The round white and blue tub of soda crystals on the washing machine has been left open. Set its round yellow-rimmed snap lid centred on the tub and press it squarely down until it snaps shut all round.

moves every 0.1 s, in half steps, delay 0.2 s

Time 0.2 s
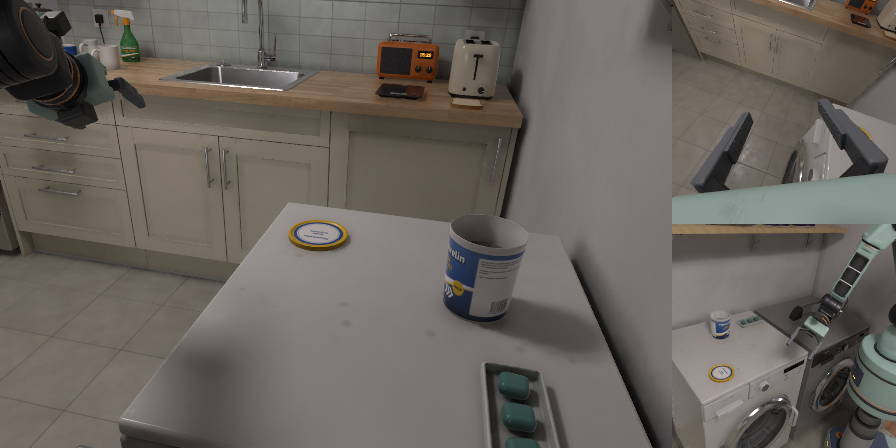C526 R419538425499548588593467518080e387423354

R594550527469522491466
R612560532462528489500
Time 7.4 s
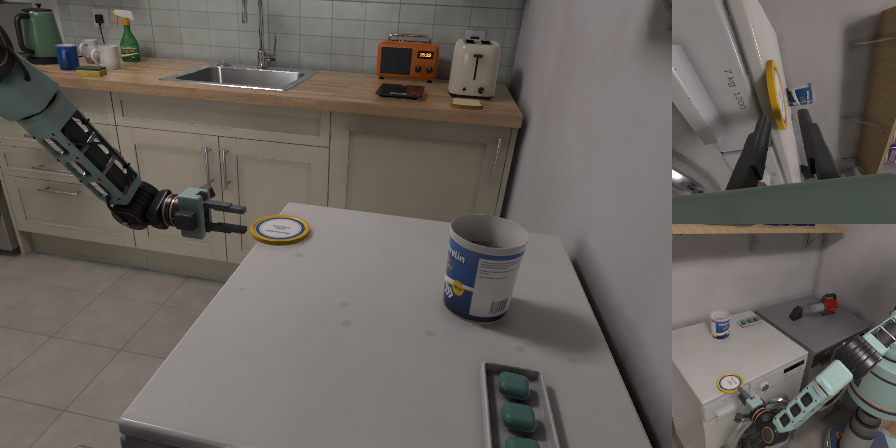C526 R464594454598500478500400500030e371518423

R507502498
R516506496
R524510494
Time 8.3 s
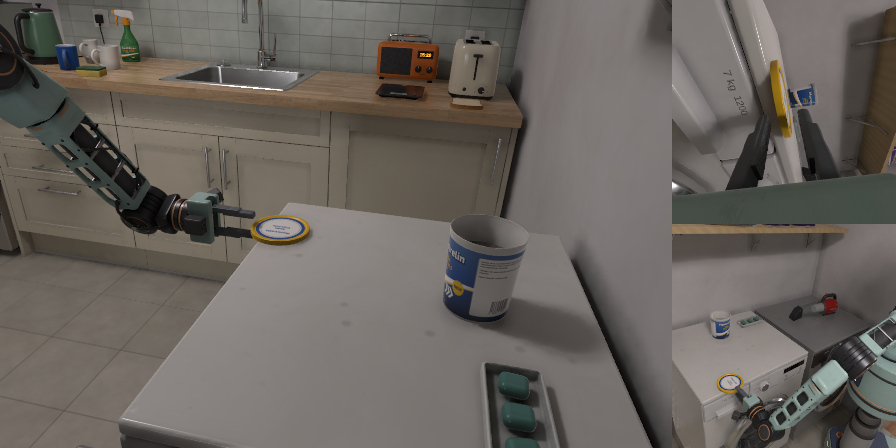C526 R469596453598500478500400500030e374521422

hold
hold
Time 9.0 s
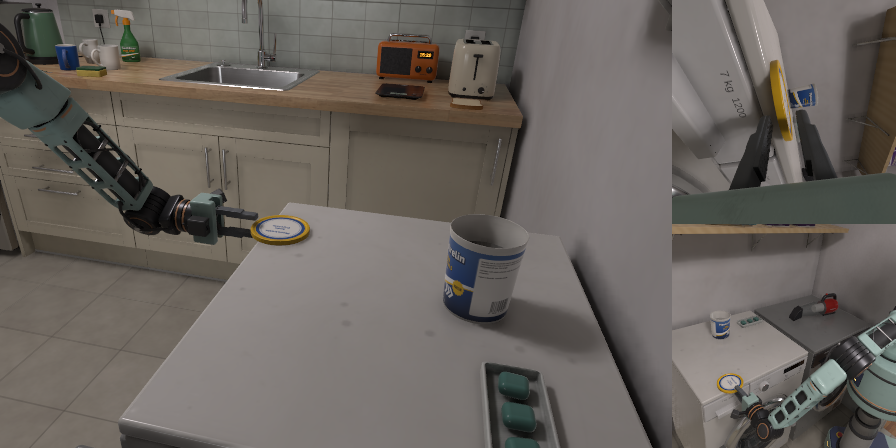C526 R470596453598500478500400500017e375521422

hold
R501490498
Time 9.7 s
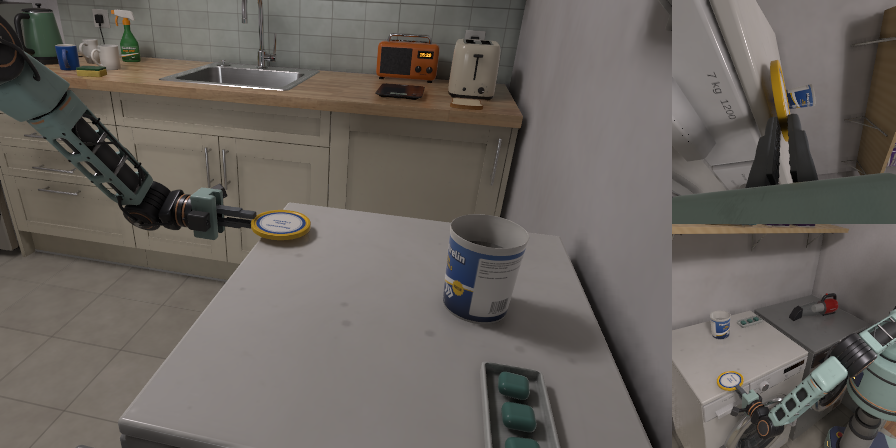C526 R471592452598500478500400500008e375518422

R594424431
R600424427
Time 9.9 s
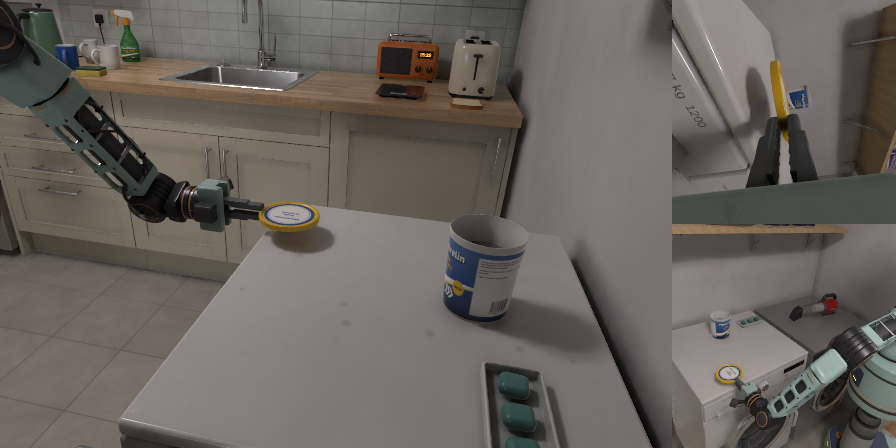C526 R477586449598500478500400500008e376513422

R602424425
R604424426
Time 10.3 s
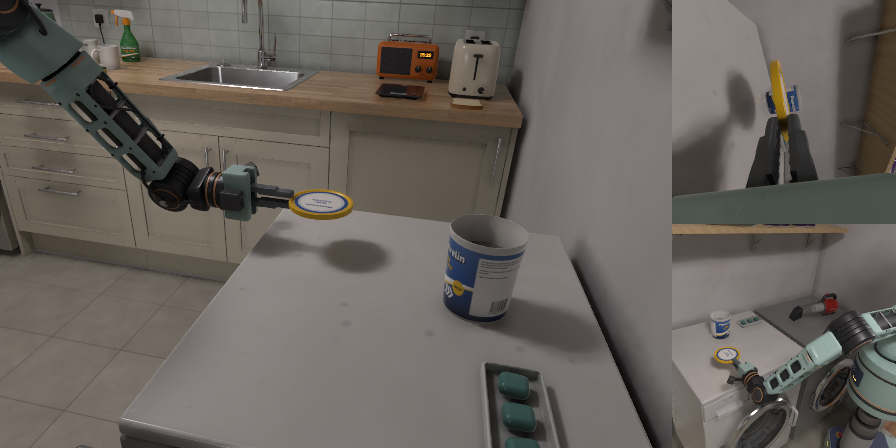C526 R492575438598500478500400500008e382503420

R604426426e544456475
R602426425e547460474
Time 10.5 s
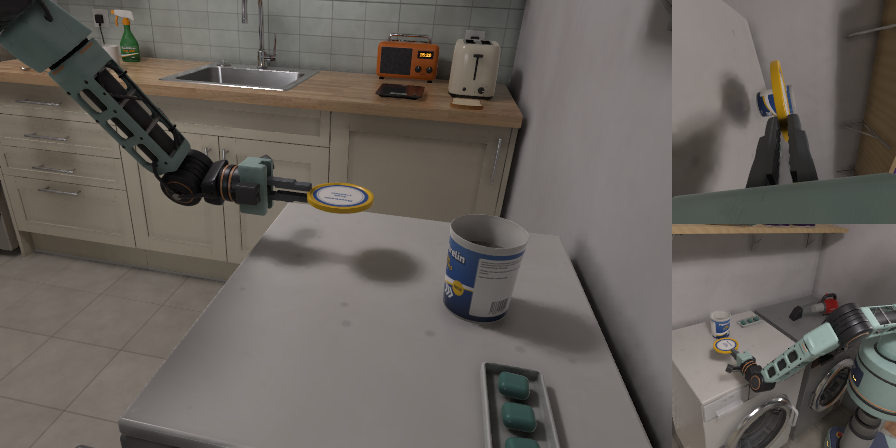C526 R499570433598500478500400500008e386498418

R605434424
R608444420
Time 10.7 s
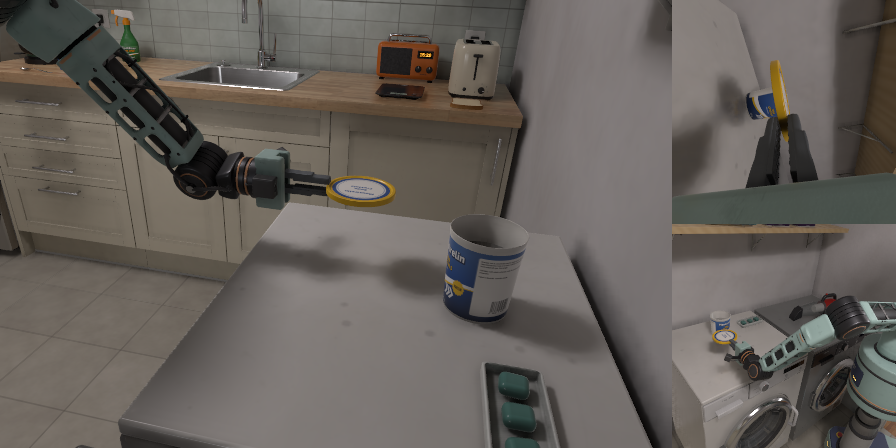C526 R507564427598500478500400500008e389495416

R611462417
R614478414
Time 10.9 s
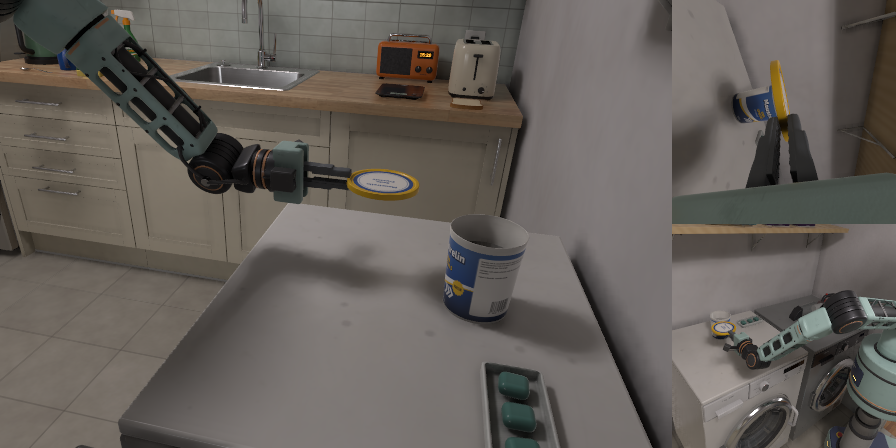C526 R515559422598500478500400500008e393492414

R609492415
R602498419
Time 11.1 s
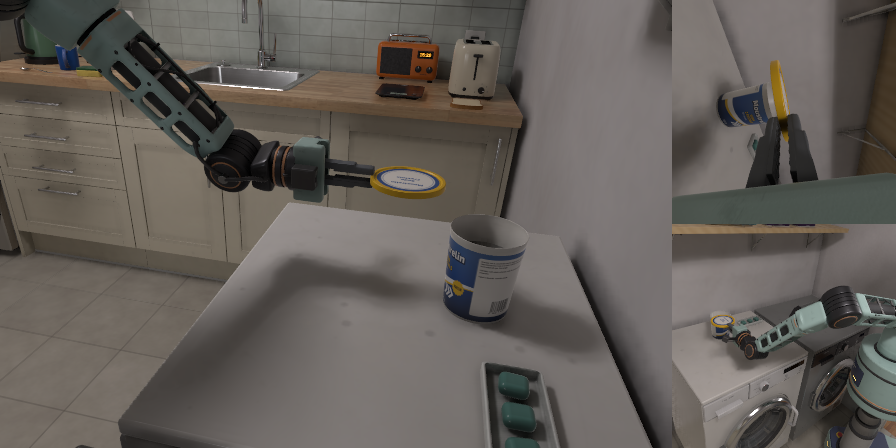C526 R523556416598500478500400500008e398490411

R588502431500500500500e559528469
R572502444
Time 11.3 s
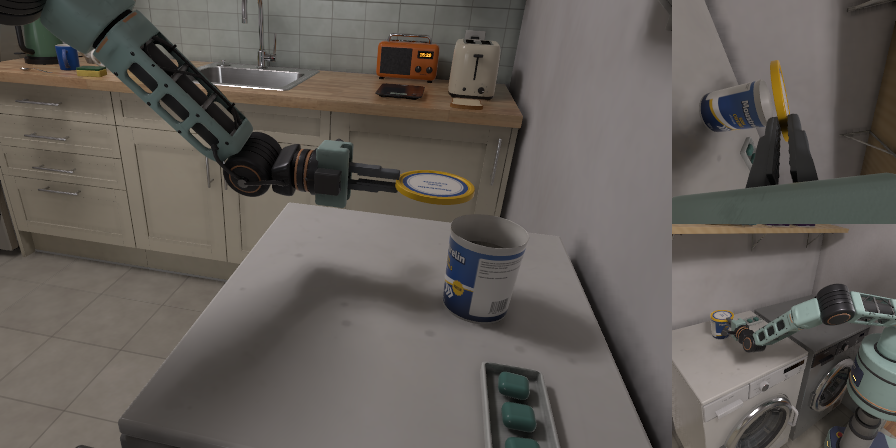C526 R532556409598500478500400500008e403491408

R553500459
R530500475
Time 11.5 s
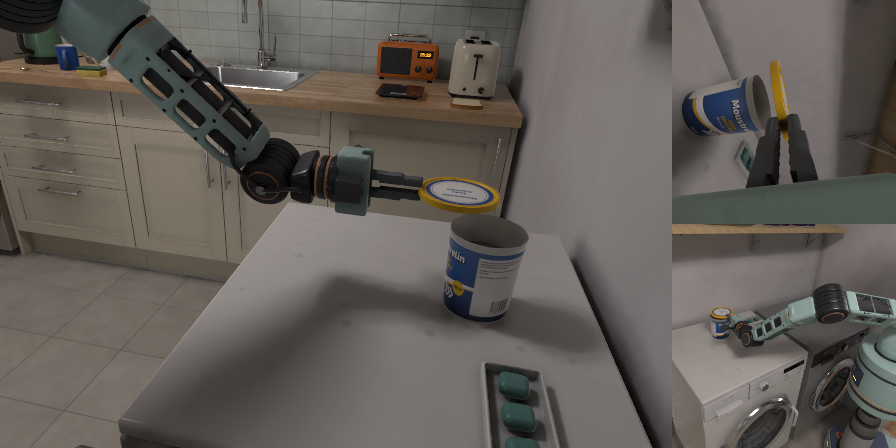C526 R539556404597500478500400500008e409493406

hold
hold
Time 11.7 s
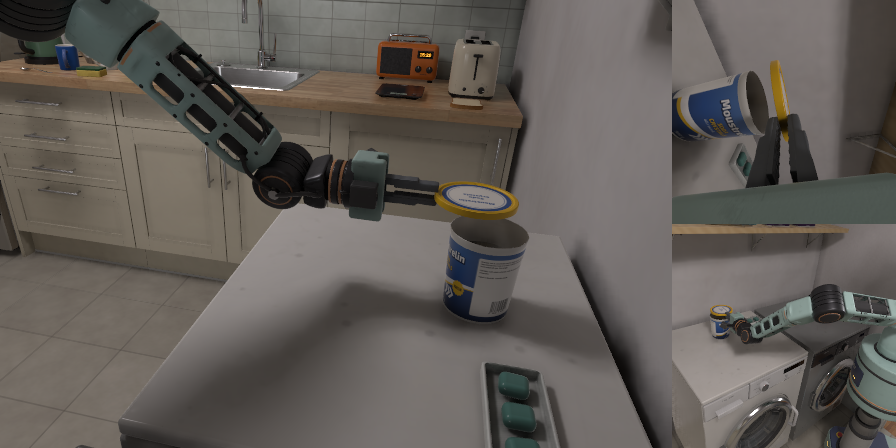C526 R543556401597500478500400500008e412495404

R501498498
hold
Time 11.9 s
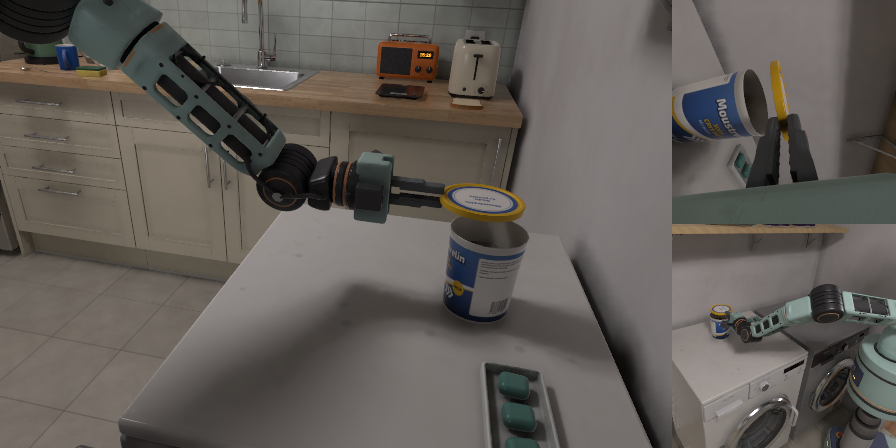C526 R544556400598500478500400500008e413496403

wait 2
R505512497500500494500
R511526497499500489500
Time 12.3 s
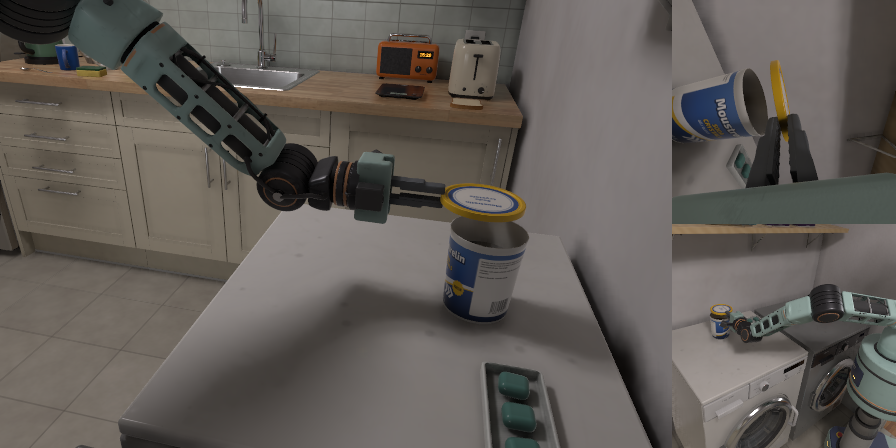C526 R544556400598500478500400500008e413496403

R514540496498500487500
R516548494497500489500
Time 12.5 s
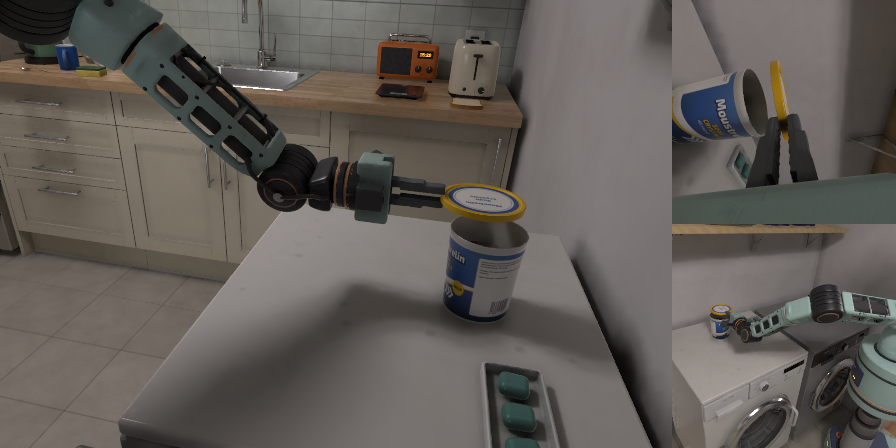C526 R544557400598499478499400500008e413496403

R511544497
R507538498
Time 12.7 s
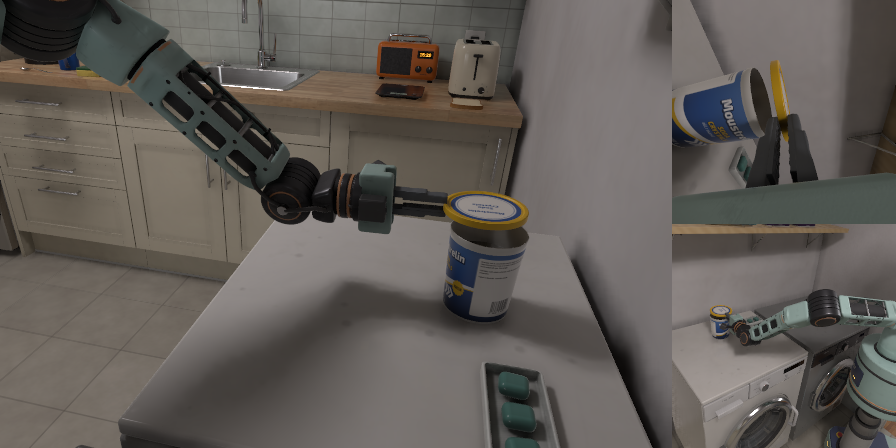C526 R546560399597496478496400501008e415500403

R502526499
R501514498
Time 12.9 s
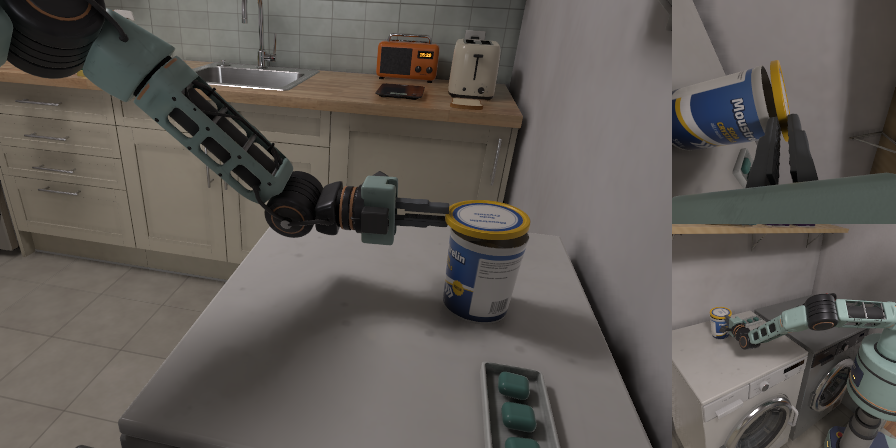C526 R546563399597494478494400501008e416505402

hold
hold
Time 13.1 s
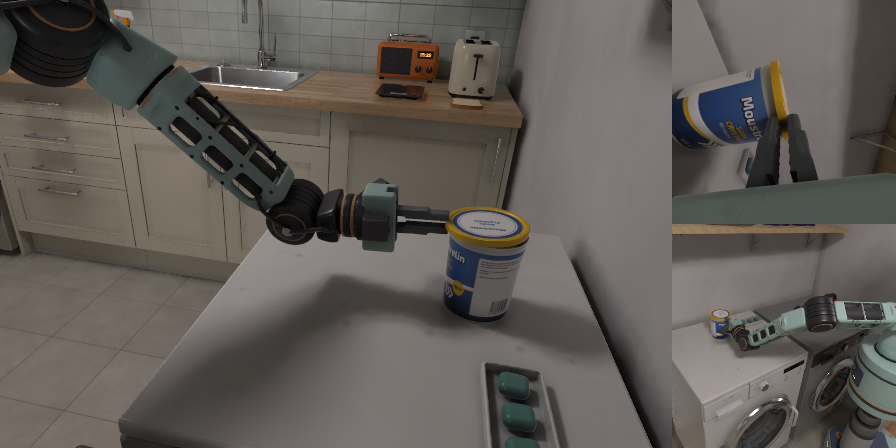C526 R547565399597493478493400501008e417508402

hold
R500500500500500500510
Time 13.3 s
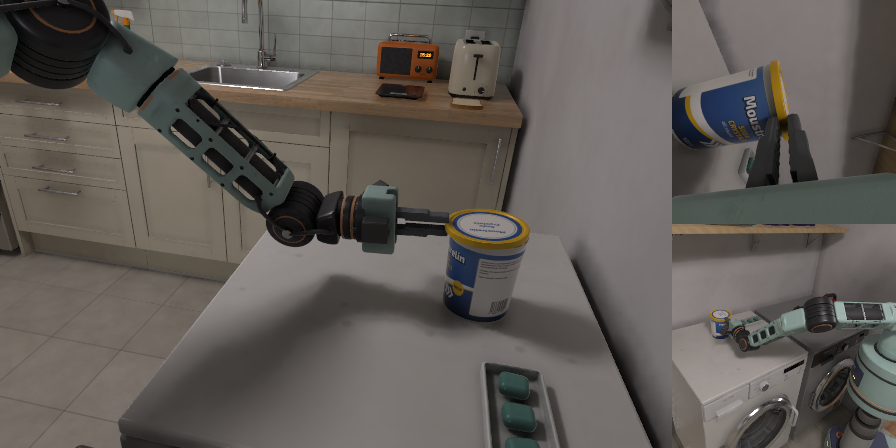C526 R547566399597493478493400501008e417508402

R500500500500500500508
hold
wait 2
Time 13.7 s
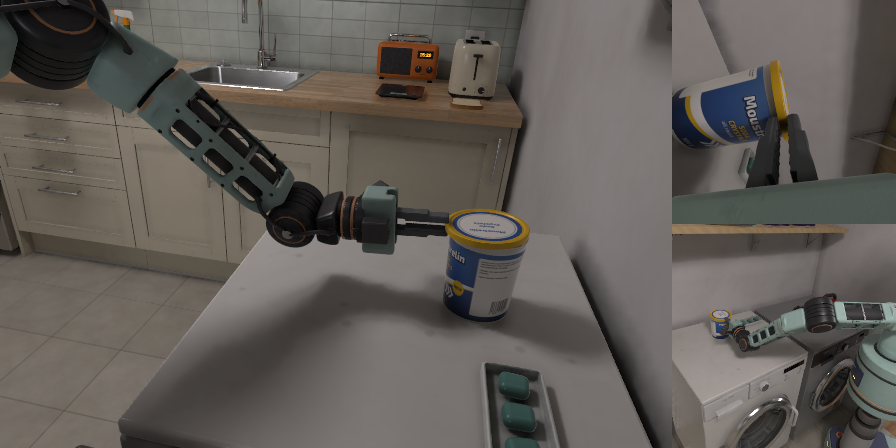C526 R547566399597493478493400501008e417509402

hold
R498498499501500502500
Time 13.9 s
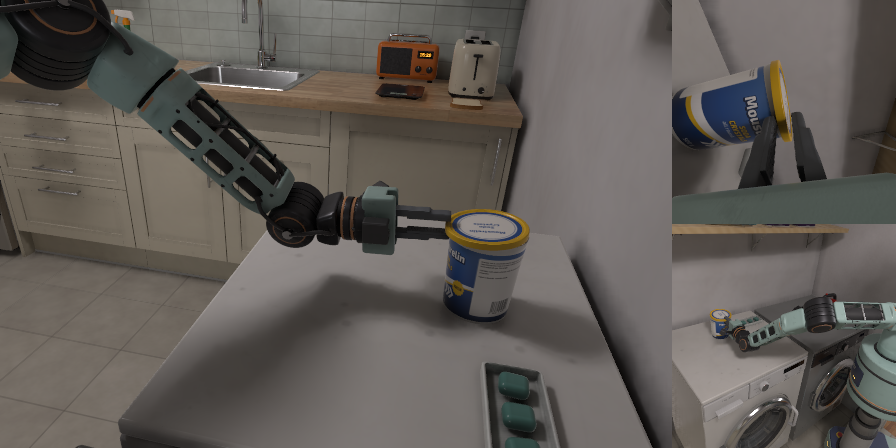C526 R547566399597493478493400501017e417509402

R494502500501500504500
R487504502502500509500
R480506505503500511500
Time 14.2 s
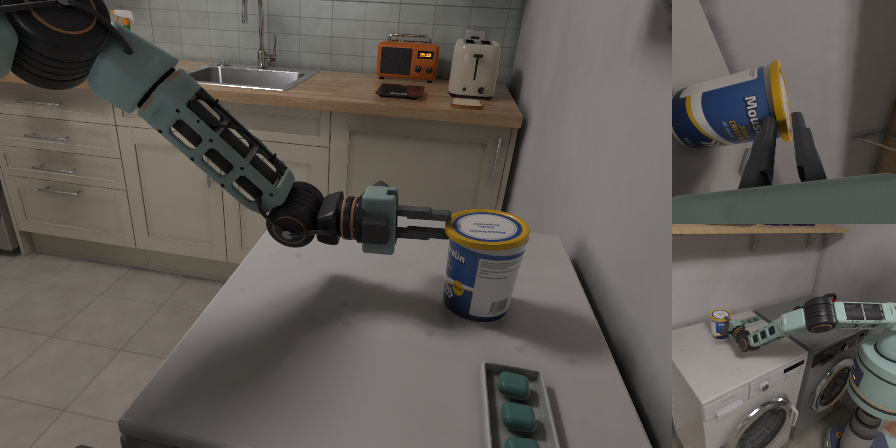C526 R547566399597494478494400501017e417509402

R480498505503500511500
R486486504
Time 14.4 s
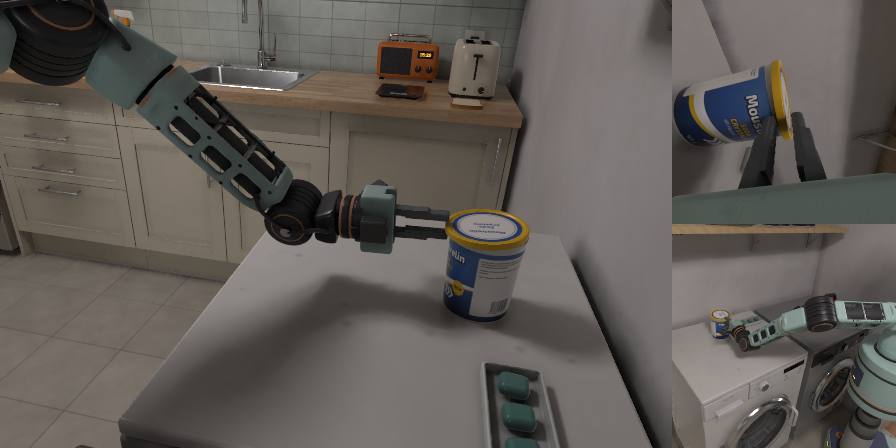C526 R546566399597496478496400501017e417507402

R494476500
R500476500
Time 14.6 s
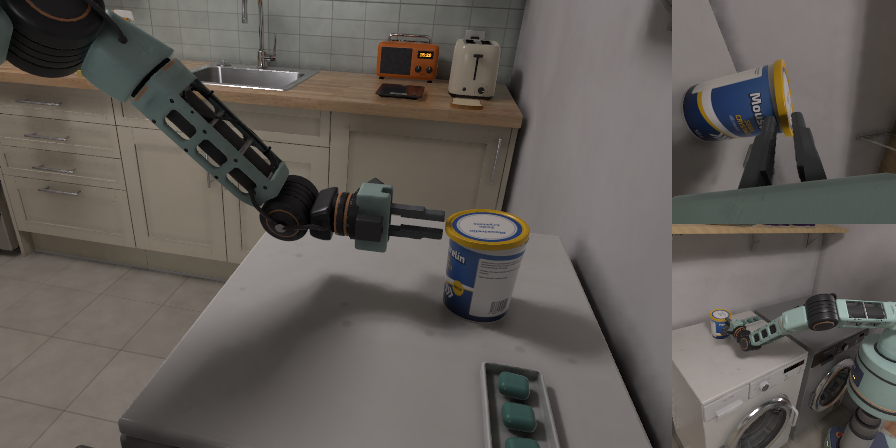C526 R544567400598499478499400500017e416505403

R505482497
R507488498
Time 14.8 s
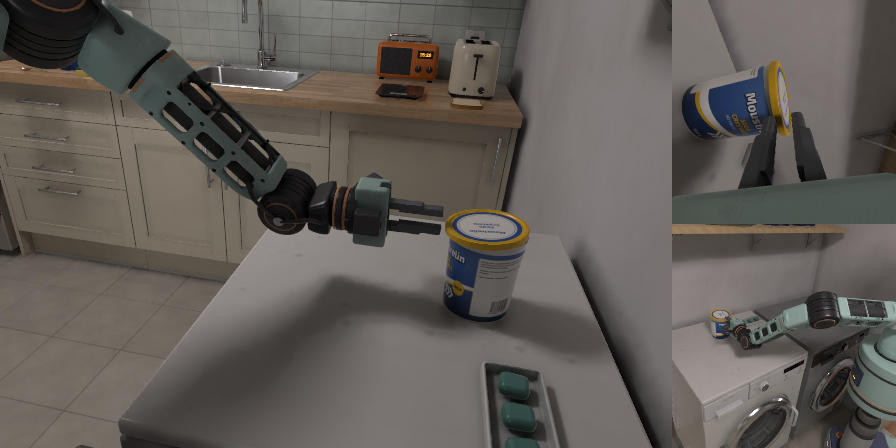C526 R544565400598500478500400500017e415503403

R509494496
R509498498
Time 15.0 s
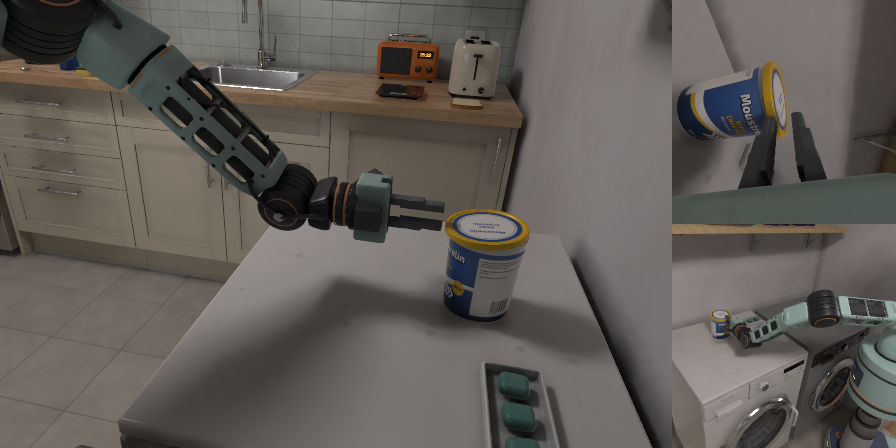C526 R544563400598500478500400500017e415501403

R509500496
R509500496
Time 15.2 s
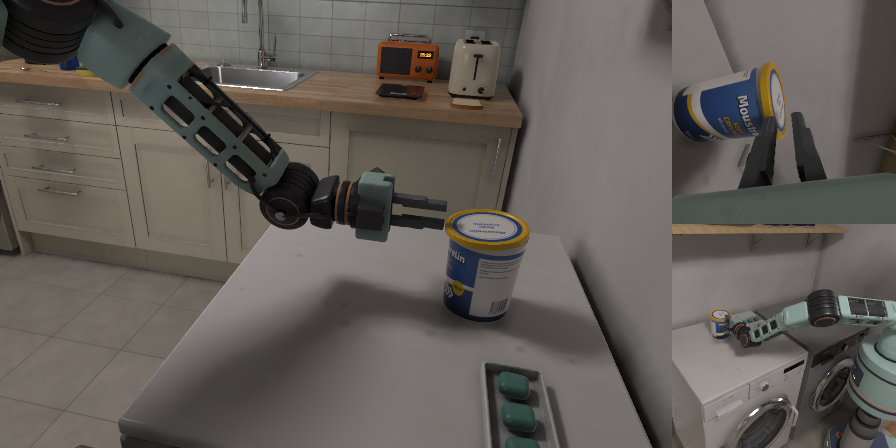C526 R545563400598500478500400500017e415501402

hold
R507498498
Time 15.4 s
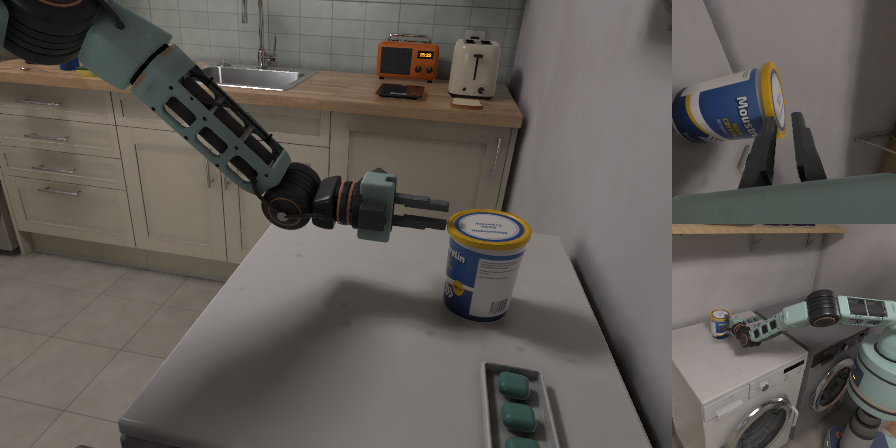C526 R546563399598500478500400500017e416501402

R502498499
R498498499
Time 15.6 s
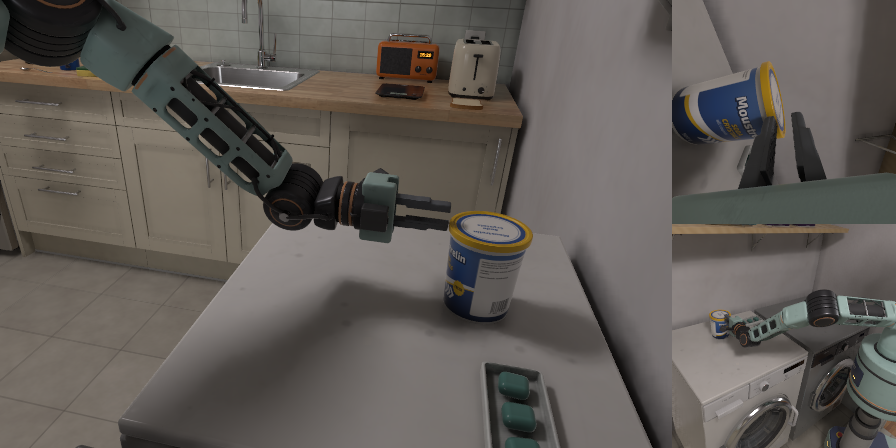C526 R546563399598500478500400500016e416502402

R491498502
R484496504
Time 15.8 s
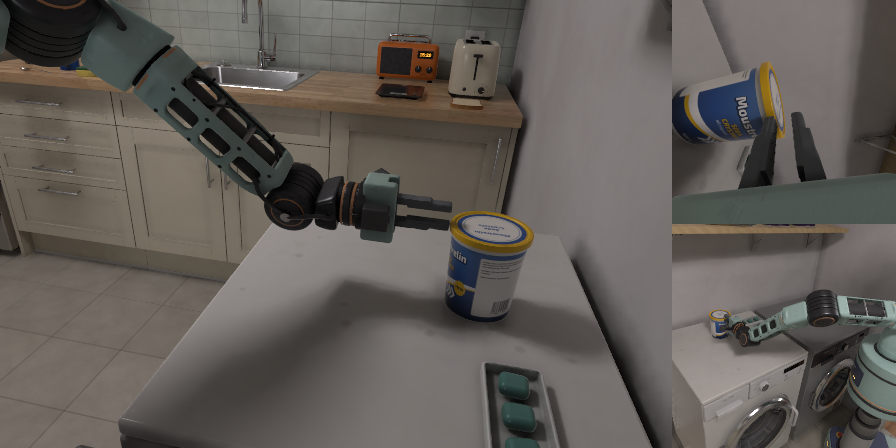C526 R546563399598500478500400500016e417502402

R484494504
hold
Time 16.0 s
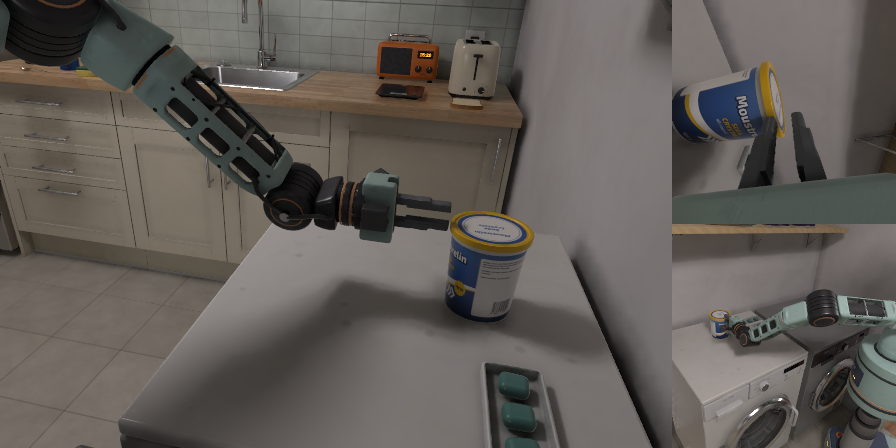C526 R546563399598500478500400500017e416502402

hold
hold
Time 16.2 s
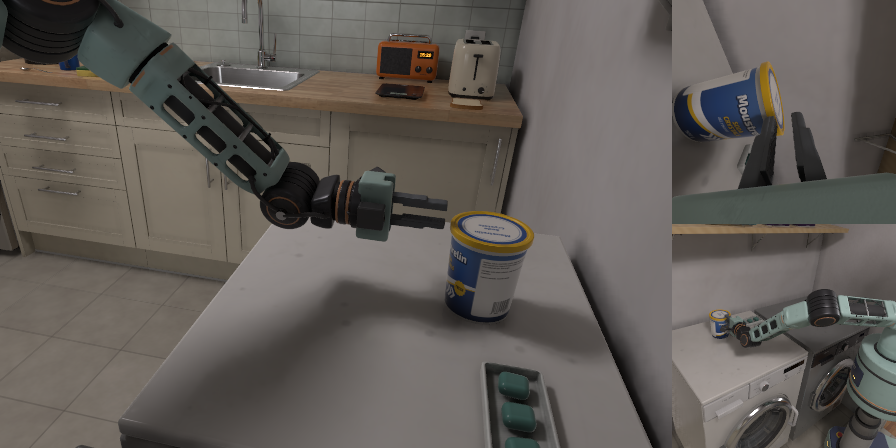C526 R545563400598500478500400500017e416501402

hold
R498494501500496506484e493484502
R499488502498492514500
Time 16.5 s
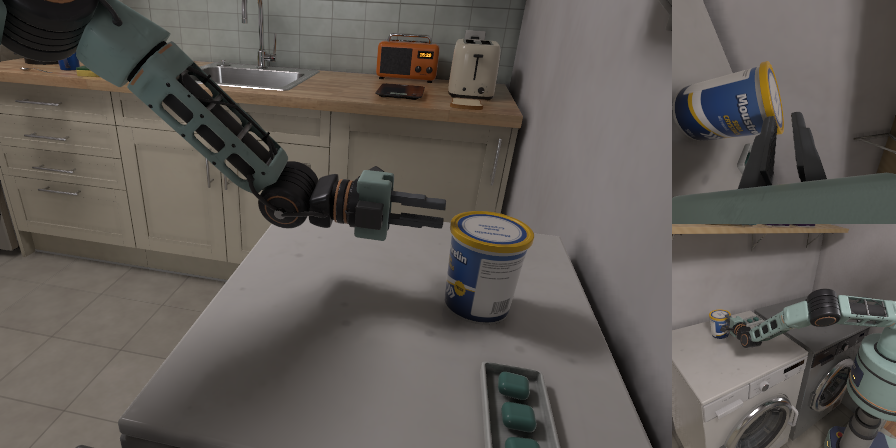C526 R544563400598500478500400500017e415500403

R503480505497486524500
R507476504497482532500
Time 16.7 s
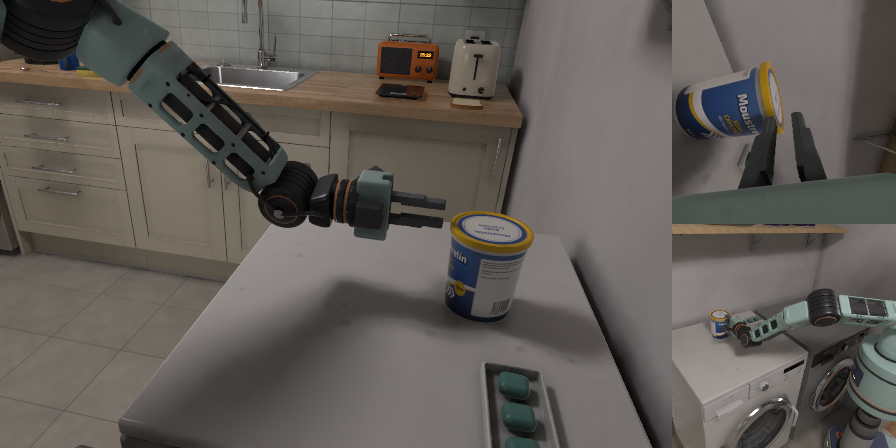C526 R544563400598501479501400500017e415500403

R515484504497478541500
R523490500498478545500
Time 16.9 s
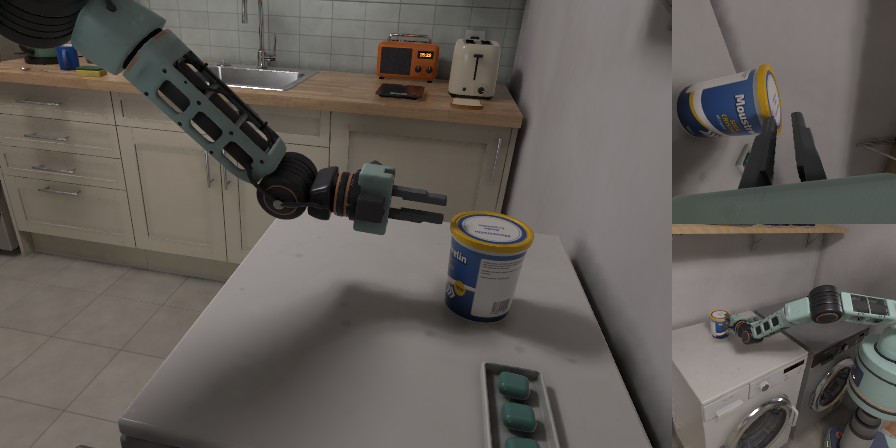C526 R544561400598507482507400501015e414497402

R530500498497476547500
R534502497497476547500
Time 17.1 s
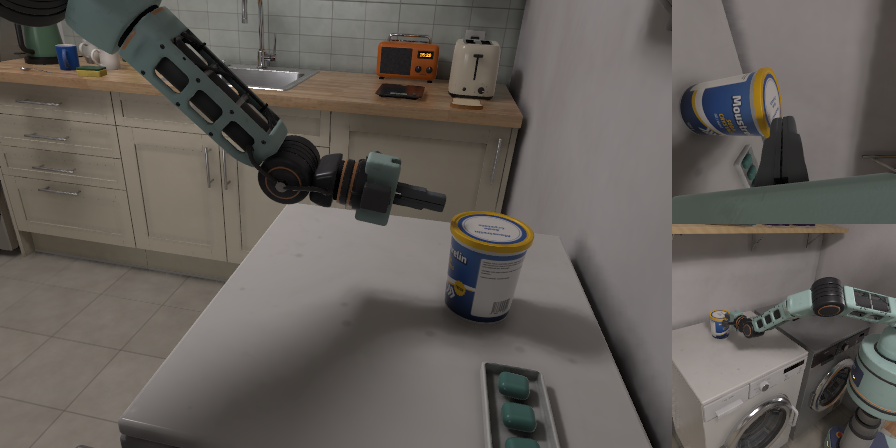C526 R546560401598516487517401502000e414491401

R534504497498474545500
R534502497498474545500
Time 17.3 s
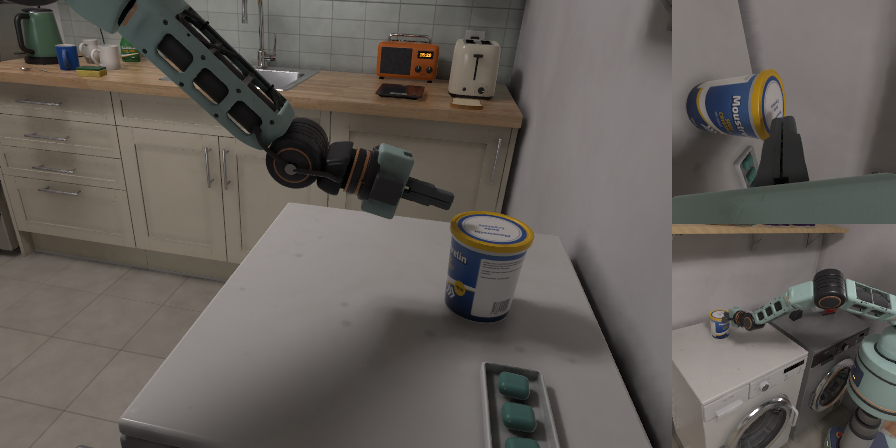C526 R548560401596528493529404504000e416485398

R532502497498474545500
R532500497498474545500
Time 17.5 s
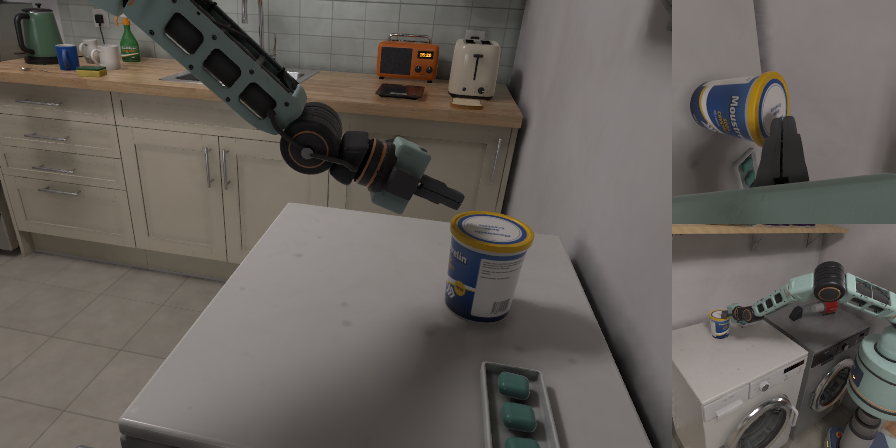C526 R551560400592539499539408507000e419481393

R530500498497474547500
R528502496497476547500
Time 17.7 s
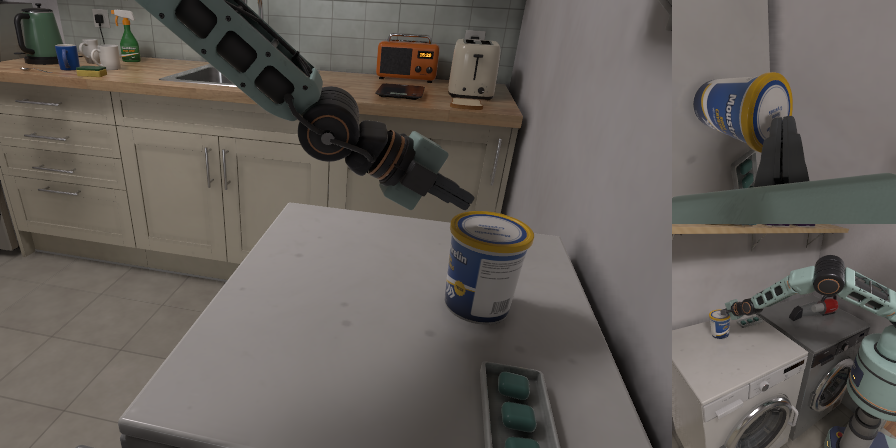C526 R553561400587550504549414511000e423477387

R526510495498476545500
R524518496498476543500
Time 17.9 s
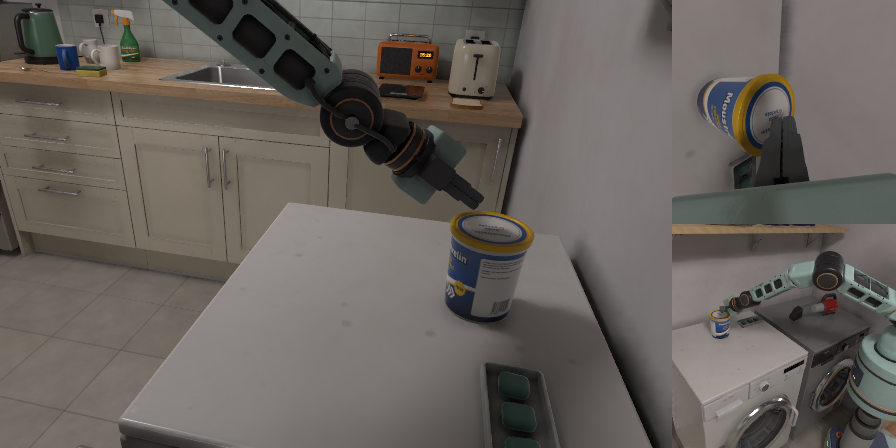C526 R555561400580560509558420515000e427475381

R520526495498478537500
R516528496499482533500
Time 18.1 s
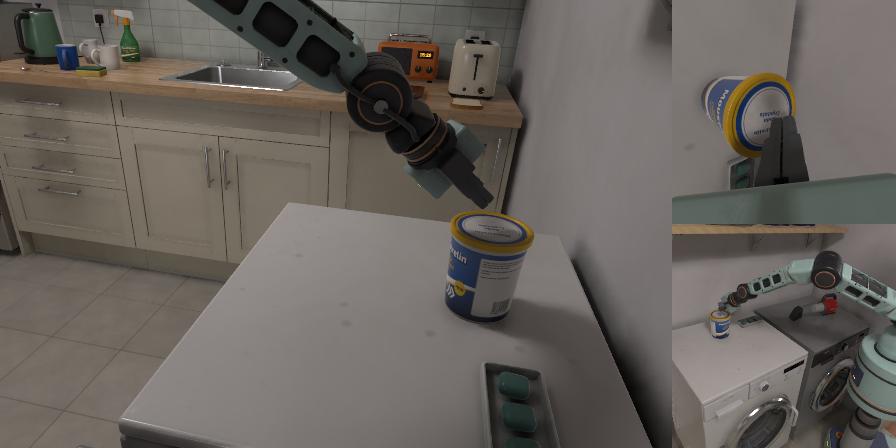C526 R558562400571569513566428519000e431476377

R511524497499484527500
R507520498498488520500
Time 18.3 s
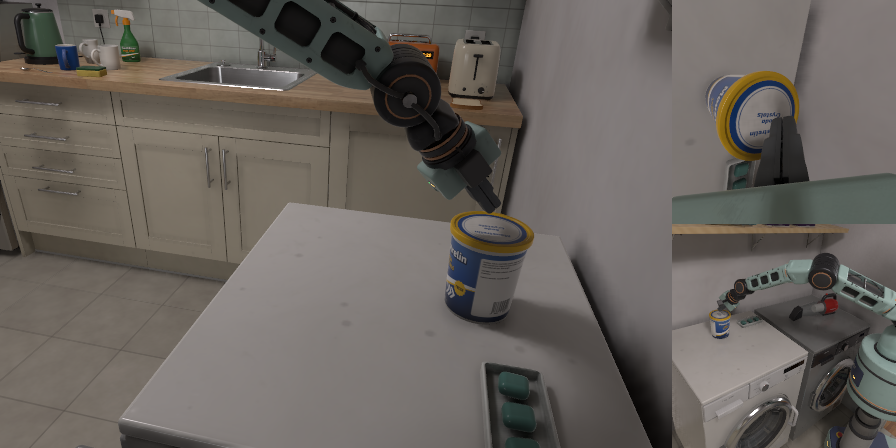C526 R559564399563576516572435523000e435480373

R505518497
R502516499500496506500
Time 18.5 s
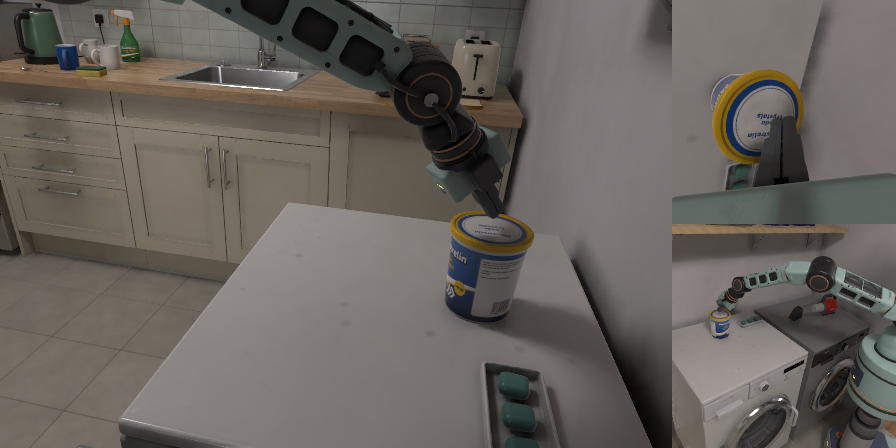C526 R560566400557580519575440527000e438484370

R500518500
R500518500
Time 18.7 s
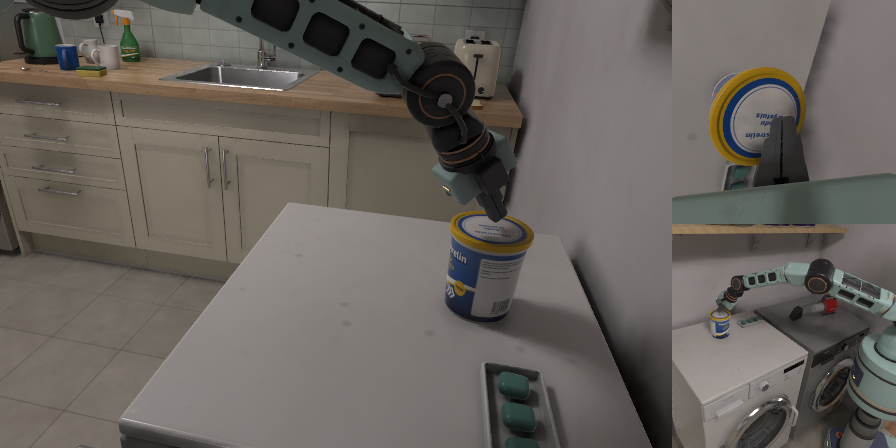C526 R561567399554582519577443529000e440487368

R501518498
R500518500
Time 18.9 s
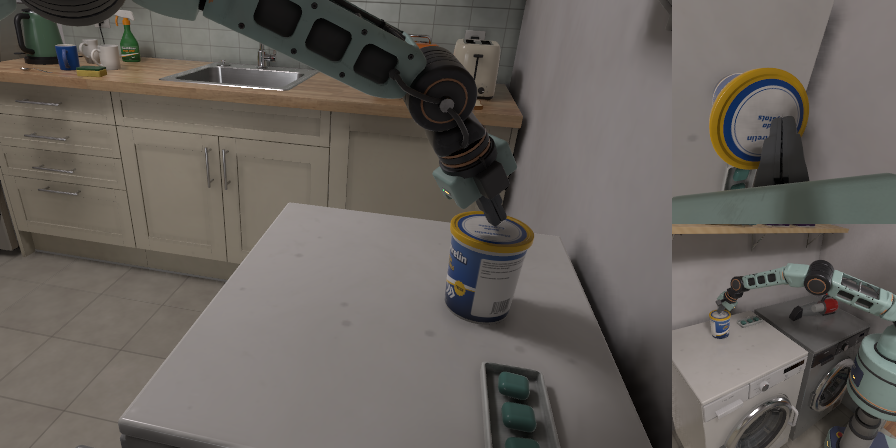C526 R561568399553582520577443529000e441488368

R500522500
R498528499499500502500
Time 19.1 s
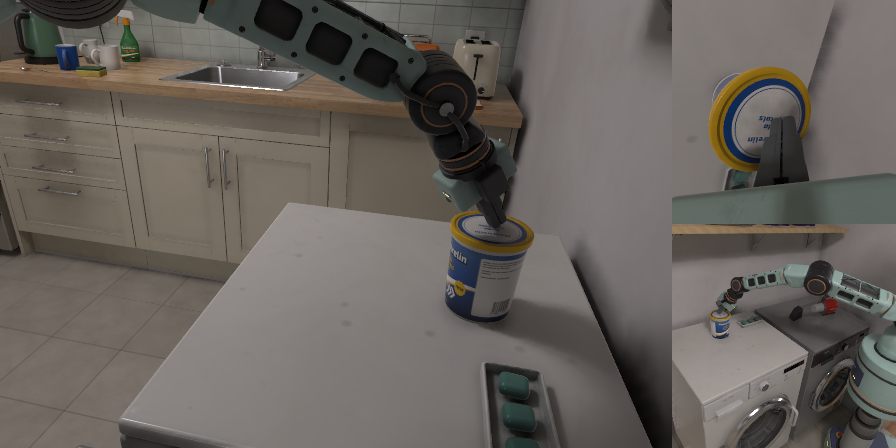C526 R561569399554582520577443529000e441489368

R498532499
R498536499
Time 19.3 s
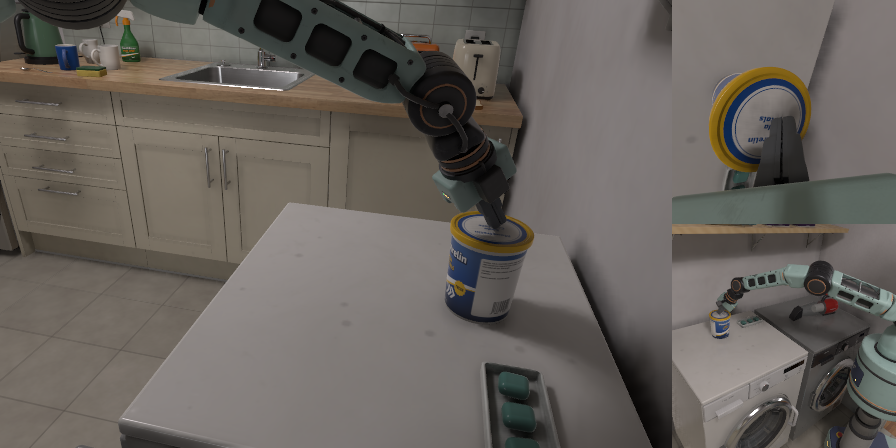C526 R561569399554582520577442529000e441489367

R498536499
R498536499
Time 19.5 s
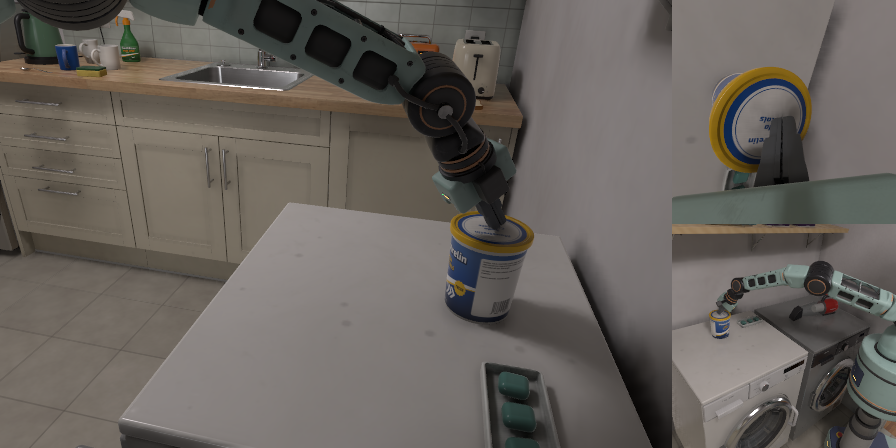C526 R561569399554582520577442529000e441489367

hold
hold
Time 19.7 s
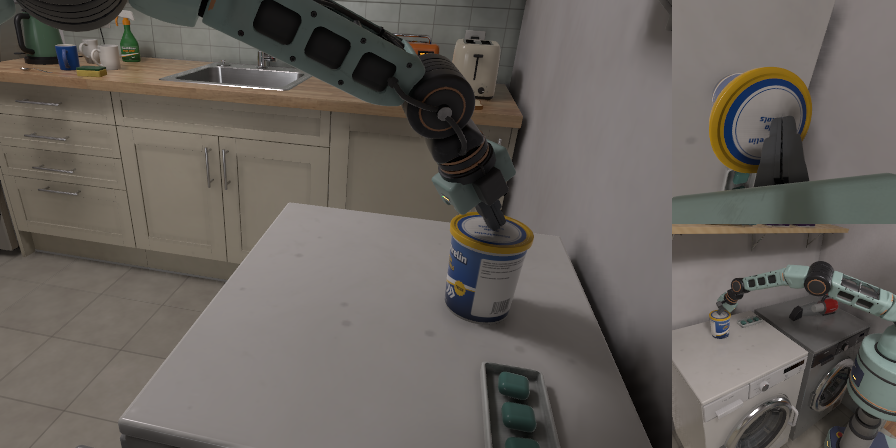C526 R561570399554582520576442529000e442490367

R500510500
R498484499
R496454499
R494424498
